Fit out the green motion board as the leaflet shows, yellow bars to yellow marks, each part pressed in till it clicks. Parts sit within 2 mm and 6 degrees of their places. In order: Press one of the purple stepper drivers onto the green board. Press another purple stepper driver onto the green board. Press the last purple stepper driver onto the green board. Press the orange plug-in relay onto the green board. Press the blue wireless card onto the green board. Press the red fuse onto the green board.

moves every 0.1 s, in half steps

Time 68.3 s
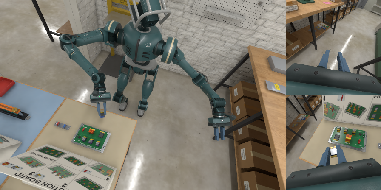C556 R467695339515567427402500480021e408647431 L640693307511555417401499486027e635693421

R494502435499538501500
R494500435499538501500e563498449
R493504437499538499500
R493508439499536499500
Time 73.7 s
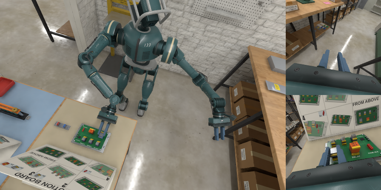C556 R467710314473538412405500530021e433661413 L640693307511555417401499487027e635692421

R500502506
R493502505
R492502500
R490502496
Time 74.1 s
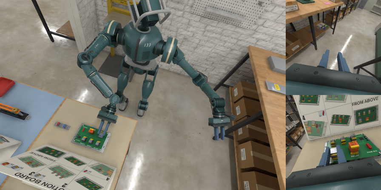C556 R467710315473538412404501529021e432661413 L640693307511555417401499487027e635692421

R493504493
R495504493
R500504497
R504504498
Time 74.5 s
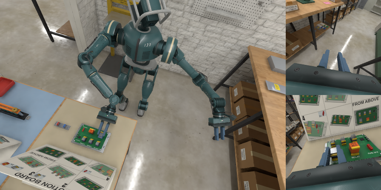C556 R466710314473538412405501530021e433661413 L640693307511555417401499487027e635692421

R504504501
R504502504
R500504506
R497504503
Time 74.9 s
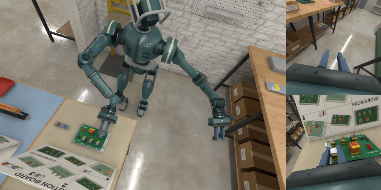C556 R467710315473538412405500530021e433661413 L640693307511555417401499487027e635692421

R494504500
hold
R494504497
R496504496
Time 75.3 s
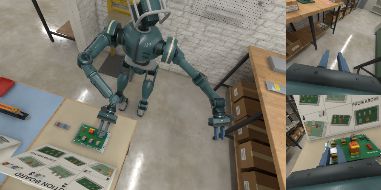C556 R467710315473538412404501529021e432661413 L640693307511555417401499487027e635692421

R500506497
R501506499
R500512500
R499518501
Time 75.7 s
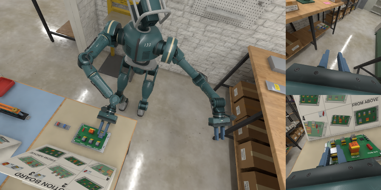C556 R466710314472537411405500530021e433662413 L640693307511555417401499487027e635692421

R500528503e503508500
R502538504e507508498
R502540504
hold
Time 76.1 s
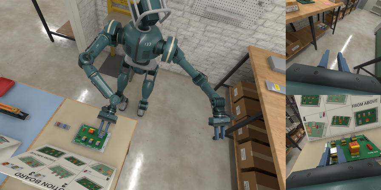C556 R467711315472535411405500530021e433662412 L640693307511555417401499487027e635692421

hold
hold
R499540504
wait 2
R499534504
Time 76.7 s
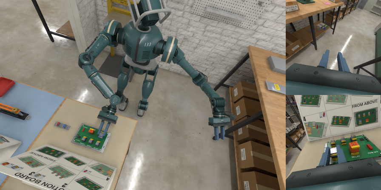C556 R467711315472535411405500530021e433662412 L640693307511555417401499487027e635692421

R496530504
hold
R497530503
R500530503
R503530503
hold
R503532506
R502532507
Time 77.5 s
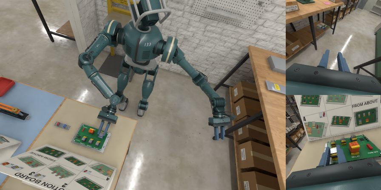C556 R467711315472535411405500530021e433662412 L640693307511555417401499487027e635692421

R499534507
R500542506
R500550506
hold
R500552506
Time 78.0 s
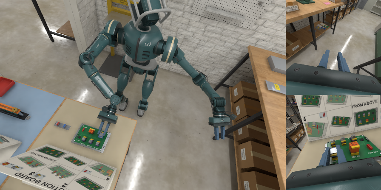C556 R467711315472534410405499530021e434661412 L640693307511555417401499487027e635692421

hold
hold
R499530501
R497510500
R499502499
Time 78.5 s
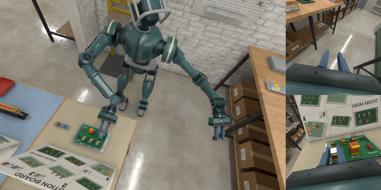C556 R467711315472536411405500530021e433661412 L640693307511555417401499487027e635692421

R497496497
hold
R497496500500500500500
R500498500
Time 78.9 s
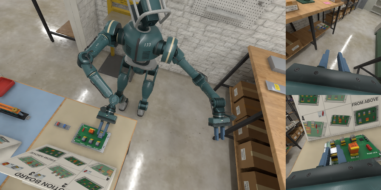C556 R466710314473539412405500530021e433660413 L640693307511555417401499487027e635692421

hold
hold
R500506503
R500512503
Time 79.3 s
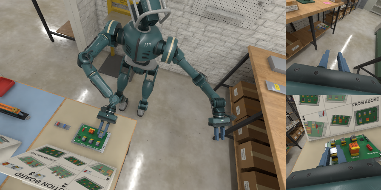C556 R466710314473539412404500530021e433660413 L640693307511555417401499487027e635692421

R500520503
R502530504
R502532504
R502530504e504502498
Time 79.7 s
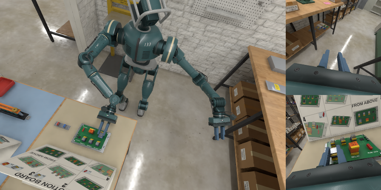C556 R466710315472535411405501530021e433661413 L640693307511555417401499487027e635692421

R501518501e506492497
R500504500
R500496497
R499492499
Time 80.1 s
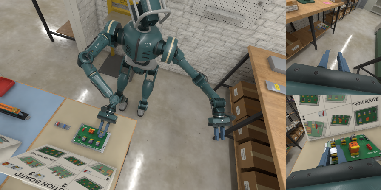C556 R466710314473538412404500530021e433659412 L640693307511555417401499487027e635692421

R499492499
R500496500
hold
hold
R500496500
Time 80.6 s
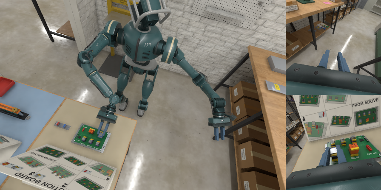C556 R466709314473539412404500530021e433658413 L640693307511555417401499487027e635692421

R500494500
hold
hold
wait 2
R500498500
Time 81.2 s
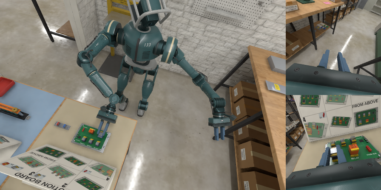C556 R466708314473539412404500530021e433658413 L640693307511555417401499487027e635692421

R500494500
R500490500
R500492500
R500496500
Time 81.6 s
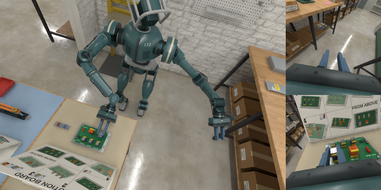C556 R466707314473538412404500529021e432657413 L640693307511555417401499487027e635692421

R500498500
hold
hold
hold
R501502501489500503500e508494497
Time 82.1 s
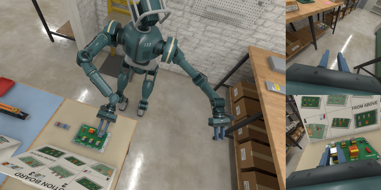C556 R466707314473538412404500529021e432657413 L640693307511555417401499487027e635692421

R504502504475500507500e535462489
R504498504469500510500e573432480
R497492503469500510500e595430479
R496492502472502507500e584462485
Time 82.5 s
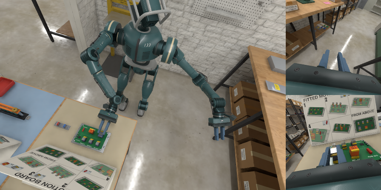C556 R467707315471518406404500529021e445646409 L640693307511555417401499486027e635692421

R497494503479502505500e555492491
R501500501490502502500
R501502501497502500500
hold
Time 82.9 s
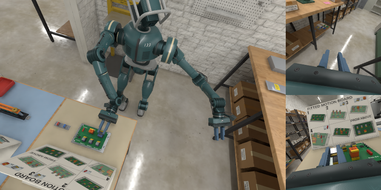C556 R467706316469509405405501531021e452645408 L640693307511555417401499487027e635693421

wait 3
R500500500
R503500500
R504500498
R506502500
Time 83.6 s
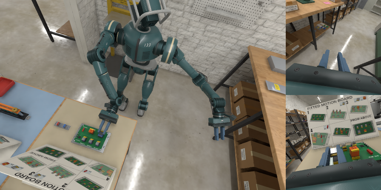C556 R467707316469509405405501531021e453646408 L640693307511555417401499487027e635692421

R504502504
R499502507
R493500505
R492500500
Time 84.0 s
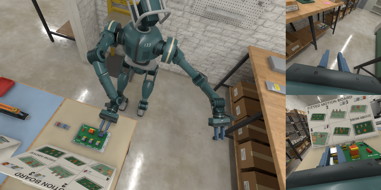C556 R467707317469509405405501531021e452646408 L640693307511555417401499487027e635692421

R493500496500502500500
R497500494
R501500493
R507502495
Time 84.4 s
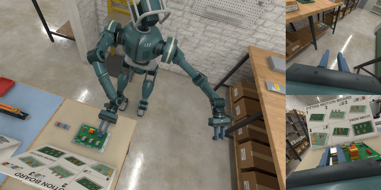C556 R466707315468509406405501532021e452646408 L640693307511555417401499487027e635692421

R508502500500498500500
R506500503
R500498506
R497500506
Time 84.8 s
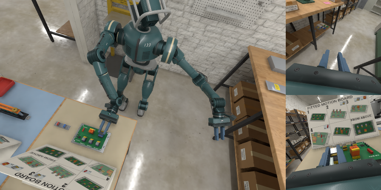C556 R467707316469509405405501531021e452646408 L640693307511555417401499487027e635692421

R497500503
R496500499
hold
R497502497
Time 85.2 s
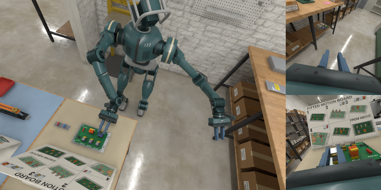C556 R467707316469509405405501531021e452646408 L640693307511555417401499487027e635692421

R500502497
R503502497
R506502500
R504506501
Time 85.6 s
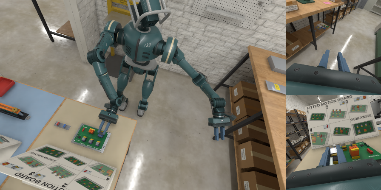C556 R467707316469509405405501531021e452647408 L640693307511555417401499487027e635692421

R500510503500502500500
R499510501
R500506500
R500502500
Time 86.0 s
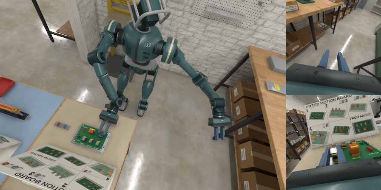C556 R467709316468509406405501532021e453648408 L640693307511555417401499487027e635692421

hold
hold
R499476499
R498456496
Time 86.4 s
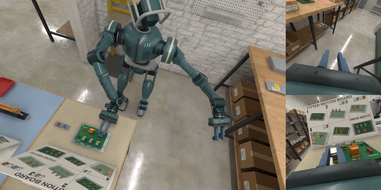C556 R467706316468508406405501532021e452647408 L640693306511555417401499487027e635693421

R500460497e483476506
R500480500e483494504
R499492499
R500496500
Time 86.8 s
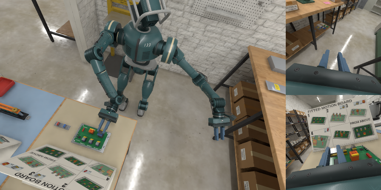C556 R467702315468509406405501532021e449644409 L640693307511555417401499487027e635693421

hold
R500498500
hold
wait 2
R499514501497500500500
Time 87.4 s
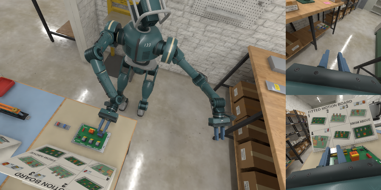C556 R467701315469509405405501532021e449644409 L640693307511555417401499487027e635692421

R500524503494500500500
R501518501
R500504500
hold
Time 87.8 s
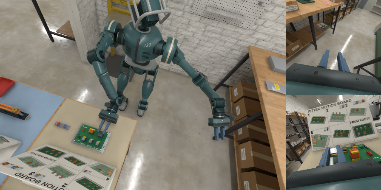C556 R467705316468506405405501532021e452646408 L640693307511555417401499487027e635692421

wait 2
R501500501
R501498501
R503500500
R503502497
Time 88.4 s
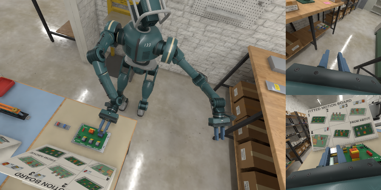C556 R467705316468506405405501532021e452646408 L640693307511555417401499487027e635692421

R504502501
R503502506
R499500507
R494500503
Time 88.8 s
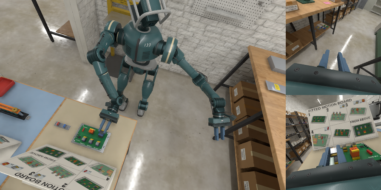C556 R468705317468506405405501532021e452646408 L640693307511555417401499487027e635692421

R493500499
R493500496
R497500494
R500500494
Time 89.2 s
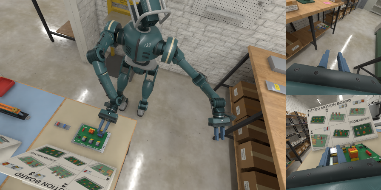C556 R466705316468506405405501532021e452645408 L640693307511555417401499487027e635692421

R506502497
R508502500
R506502503
R502500504
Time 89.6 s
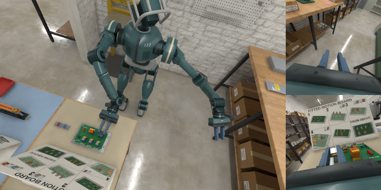C556 R468705316468506405405501532021e453646408 L640693307511555417401499487027e635692421

R499498504
R497498503
R494500500
hold
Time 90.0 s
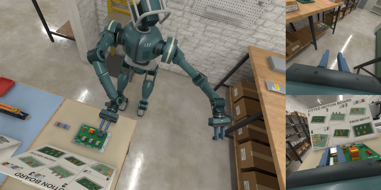C556 R467705316468506405405501532021e452646408 L640693307511555417401499487027e635692421

R497500497
R501502496
R504502498
R504502501
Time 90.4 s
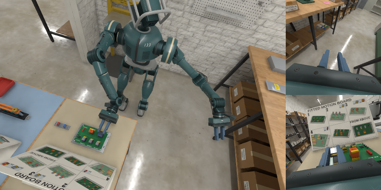C556 R467706316468506405405501532021e452646408 L640693307511555417401499487027e635692421

R501506501
R501510501
R501510501
R500508500
